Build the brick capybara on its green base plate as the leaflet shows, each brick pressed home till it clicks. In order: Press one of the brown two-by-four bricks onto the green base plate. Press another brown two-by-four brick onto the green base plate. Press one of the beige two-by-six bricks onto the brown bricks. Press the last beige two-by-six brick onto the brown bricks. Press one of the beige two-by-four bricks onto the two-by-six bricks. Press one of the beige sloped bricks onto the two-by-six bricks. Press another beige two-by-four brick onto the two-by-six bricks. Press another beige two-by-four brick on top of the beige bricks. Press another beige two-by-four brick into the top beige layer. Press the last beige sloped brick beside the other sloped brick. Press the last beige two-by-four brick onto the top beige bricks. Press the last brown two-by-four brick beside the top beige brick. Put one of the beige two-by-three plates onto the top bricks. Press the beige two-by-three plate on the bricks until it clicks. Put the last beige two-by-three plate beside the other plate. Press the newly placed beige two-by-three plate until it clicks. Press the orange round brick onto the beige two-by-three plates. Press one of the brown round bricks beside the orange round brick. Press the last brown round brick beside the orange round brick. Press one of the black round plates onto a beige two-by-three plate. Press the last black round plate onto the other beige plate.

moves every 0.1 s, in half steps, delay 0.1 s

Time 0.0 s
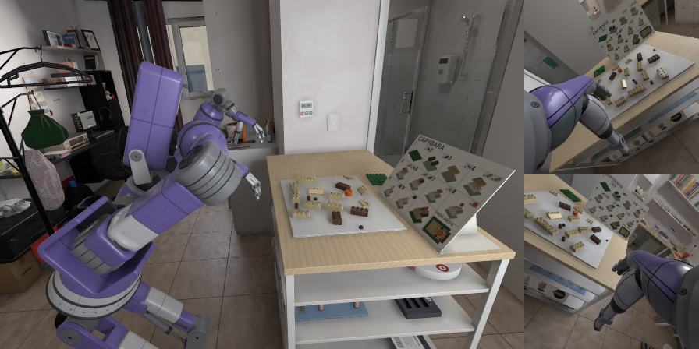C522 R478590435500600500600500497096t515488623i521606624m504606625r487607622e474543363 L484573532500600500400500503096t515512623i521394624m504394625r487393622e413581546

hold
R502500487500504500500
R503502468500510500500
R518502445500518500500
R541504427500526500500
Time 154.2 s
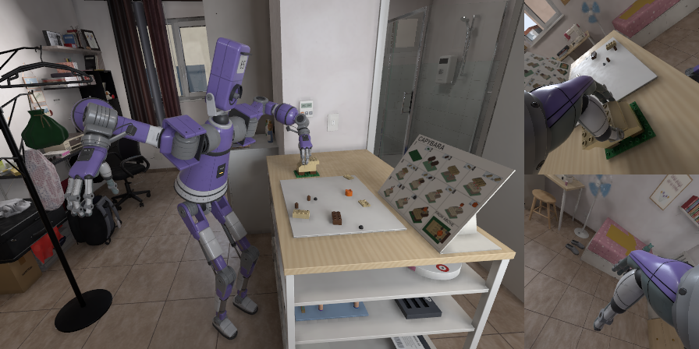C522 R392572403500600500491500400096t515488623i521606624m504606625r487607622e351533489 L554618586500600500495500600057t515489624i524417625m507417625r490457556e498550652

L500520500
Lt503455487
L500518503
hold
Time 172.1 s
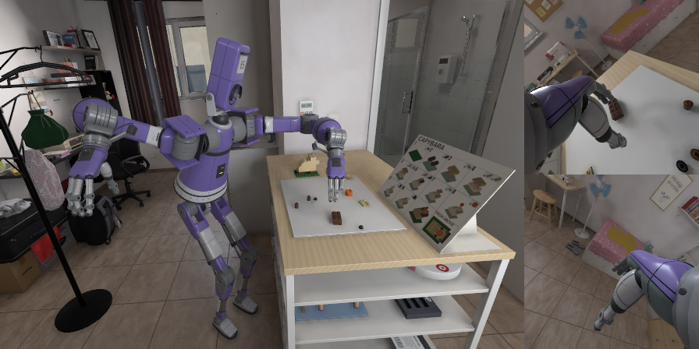C522 R393572403500600499492499400096t515488623i521606624m504606625r487607622e351533489 L564616475500600501517499599079t515500624i524407626m506406625r490460566e558566571

L502526446
L503528470
L503524486
L502514496
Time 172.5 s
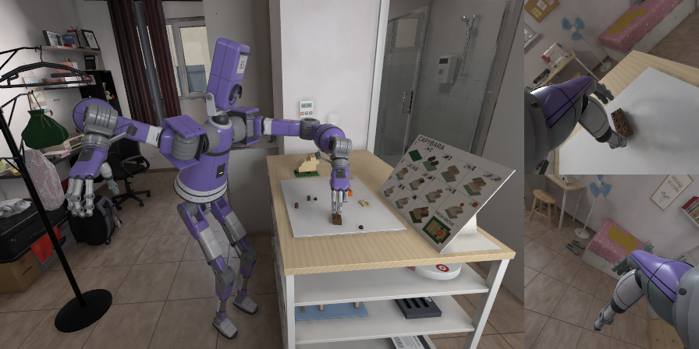C522 R393572403500600500492500400096t515488623i521606624m504606625r487607622e351533489 L563621462500600500519500598079t515500624i524407626m506406625r490460566e556570558

hold
hold
L501514501
L501528501500502500500
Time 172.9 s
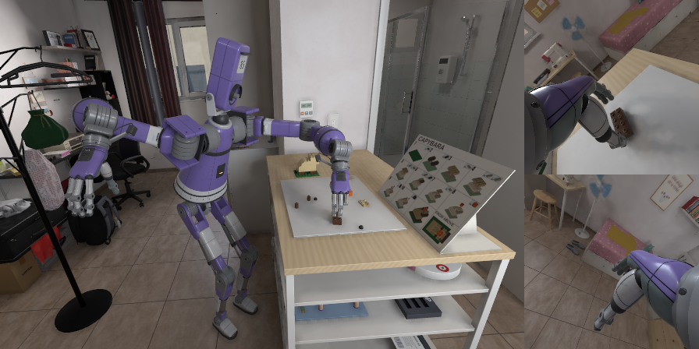C522 R393572403500600500492500400096t515488623i521606624m504606625r487607622e351533489 L564623462500600500519500598079t515500624i524407626m506406625r490460566e556571557

L500536500
L500532500
L500526500
L500518500
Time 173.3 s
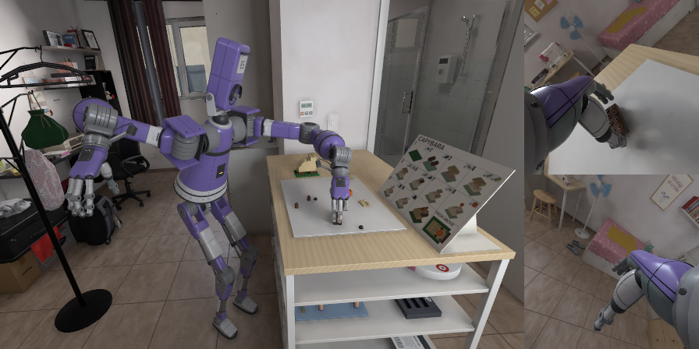C522 R393572403500600500492500400096t515488623i521606624m504606625r487607622e351533489 L564629462500600500520500598079t515500624i524407626m506406625r490460566e555574557

L500510500
hold
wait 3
Lt500493500i500504500m500505500
hold
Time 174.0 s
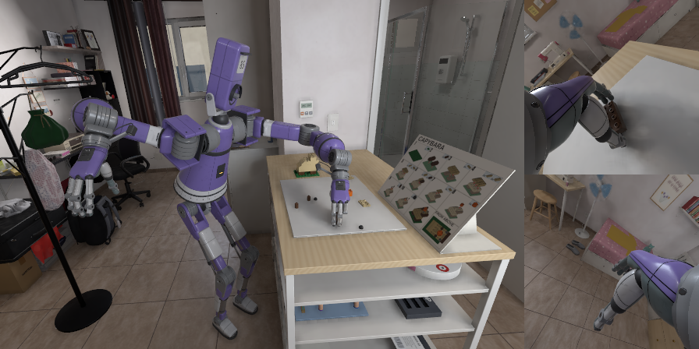C522 R393572403500600500492500400096t515488623i521606624m504606625r487607622e351533489 L564632462500600500520500598079t515500624i524407626m506406625r490460566e555576557

Lt500494500m500505500
Lt500494500i500504500m500505500
Lt500494500m500505500
Li500504500m500505500
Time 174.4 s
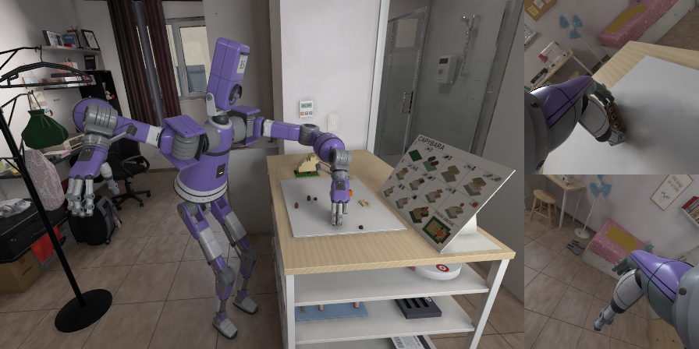C522 R393572403500600500492500400096t515488623i521606624m504606625r487607622e351533489 L564632462500600500520500598066t515493624i524411626m506412625r490460566e555576557

Lt500500501i500504500m500501500
Li500504500
Lt500492500i500502500m500503500
Lt502474496i499509499m500511498r500500498
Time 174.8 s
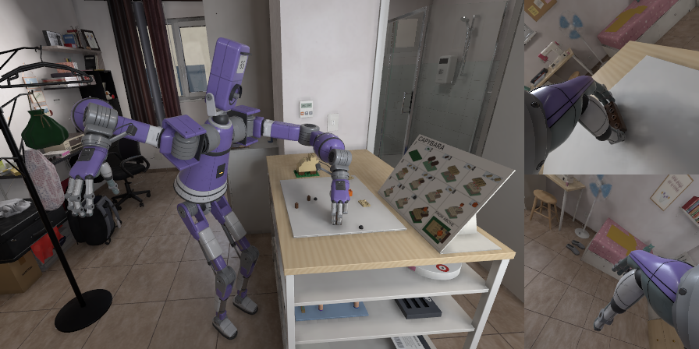C522 R393572403500600500492500400096t515488623i521606624m504606625r487607622e351533489 L564632462500600500520500598062t515492625i524415626m506415625r490460566e555576557

Lt503460490i498517498m500519496r500500497
Lt504457487i498521497m499522494
L500488500t503457487i498524497m499524494r500500497
L500468500r500500497
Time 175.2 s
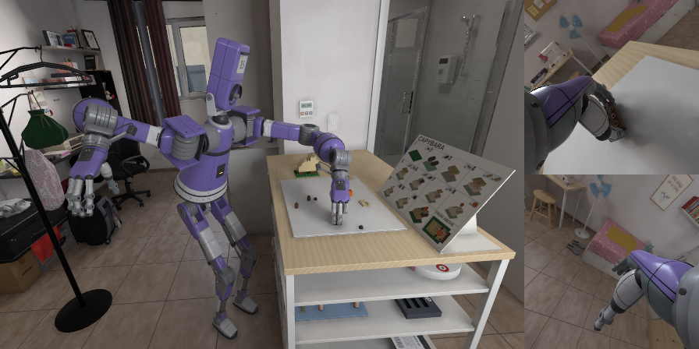C522 R393572403500600500492500400096t515488623i521606624m504606625r487607622e351533489 L564632462500600500520500598057t516487624i523415625m506415625r490460563e555576557

L501448513e508466520
L501434540500498500500r500499497
L504436575500496500500
L507458608501494501500
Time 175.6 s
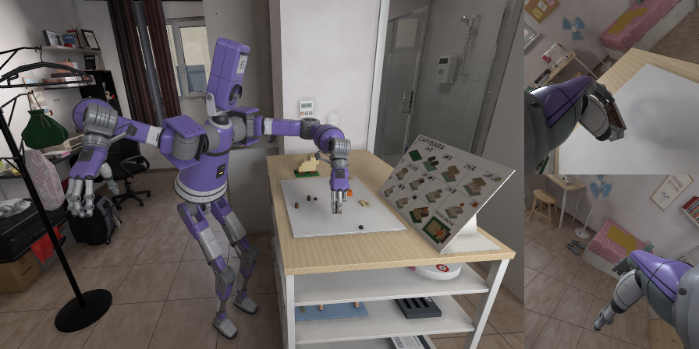C522 R393572403500600500492500400096t515488623i521606624m504606625r487607622e351533489 L564620468501600500518500598057t515487625i523415625m506416625r490459559e557570561

L509474625501494501500r500499497
L508480632501494501500e492486633
L507478635501494501500e481486632
L509478633501494501500e470490626
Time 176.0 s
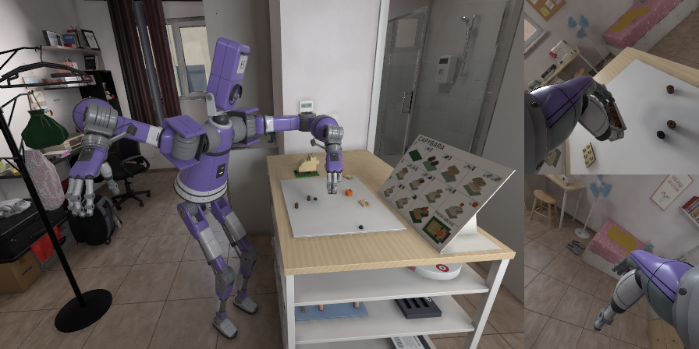C522 R393572403500600500492500400096t515488623i521606624m504606625r487607622e351533489 L566614494501600500514500599057t515487625i523415625m506416625r490458556e558566587

L509480633501494501500e460494619
L508480629501494501500e452494610
L508480632501492501500e442496605
L508478632501492501500e434498599
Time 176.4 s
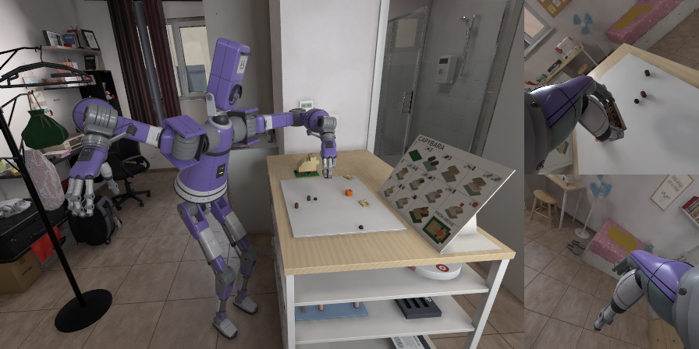C522 R393572403500600500492500400096t515488623i521606624m504606625r487607622e351533489 L568609523501600500509500600057t515487625i523415625m506416625r490458556e550564613

L509480631501494501500e430496589
L508482632501494501500
L509482633501494501500
L508484632501494501500
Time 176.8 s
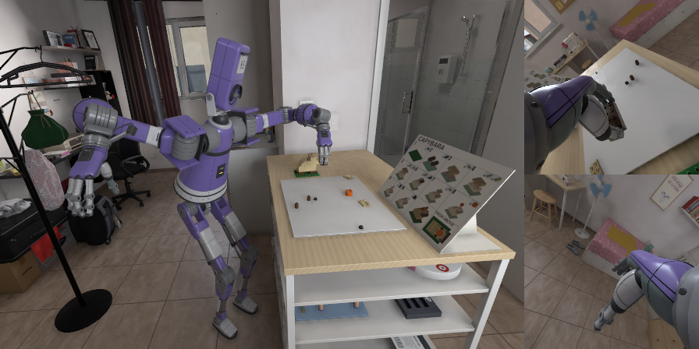C522 R393572403500600500492500400096t515488623i521606624m504606625r487607622e351533489 L570605551501600499503501600057t515487625i523415625m506416625r490458556e534563634

L509486631501494501500e430504551
L508488615501494501500
L508498597
L505510579501496501500
